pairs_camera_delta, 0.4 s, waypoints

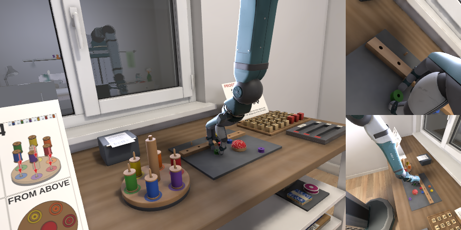R 148 115 681, 9 96 26, -48 -19 86, 12, tips 15 28 124, 16 65 125, 6 44 73. Base. Camera 323, -9 -96 -26

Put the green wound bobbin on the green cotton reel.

grip=-12 thumb thumb_x=+0 thumb_y=+7 thumb_z=+1 index index_x=+0 index_y=-7 index_z=+1 middle middle_x=+0 middle_y=+0 middle_z=+2 | base forward=+0 left=+0 turn_left=+0.0
